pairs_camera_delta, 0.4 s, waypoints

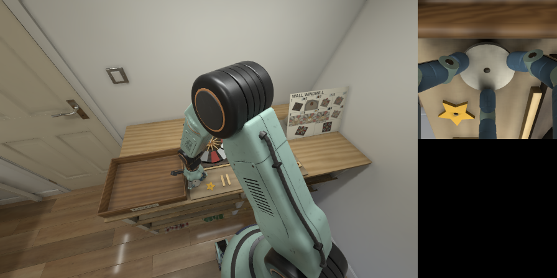R -71 217 730, 0 65 76, 31 -73 61, 43, tips 0 -29 146, 26 15 147, -25 15 146. Base. Head -12 50. Camera 1562, 0 -64 -77

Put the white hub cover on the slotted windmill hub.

position x=+0 y=-7 z=-9 rotation rx=+0.5 ry=+0.0 rz=+0.0 grip=-17 thumb thumb_x=+0 thumb_y=+9 thumb_z=-3 index index_x=-11 index_y=-7 index_z=-3 middle middle_x=+11 middle_y=-7 middle_z=-3 | base forward=+0 left=+0 turn_left=+0.0 | head pan=+0.2 tilt=-0.1
